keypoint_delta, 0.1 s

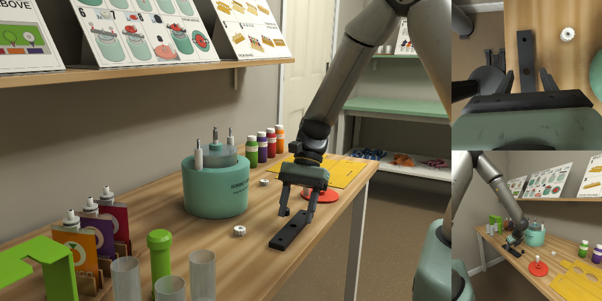R 164 386 804, -26 87 -42, -85 0 52, 56. Camera 424, 0 27 96, 100 0 0

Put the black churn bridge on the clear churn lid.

R495516492500500500500500500
